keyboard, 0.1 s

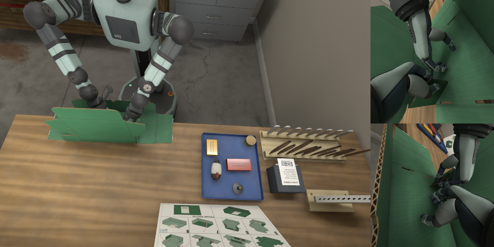R -273 852 368, 0 100 0, 67 0 -74, 42, tips 12 17 104, 18 73 105, 4 70 105, -10 69 102. L -206 829 330, 9 98 -17, 87 1 50, 0, tips 14 -33 103, 17 -42 105, 4 -41 103, -10 -40 100. Base. Camera 1687, 7 91 41, 100 -7 0

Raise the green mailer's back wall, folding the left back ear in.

R> a15 r6 k1 q1 l1 z20 thumb 1 -3 0 index 0 -2 0 L> f2 w1 thumb -1 -1 -1 index 0 -2 2 middle 0 1 -1
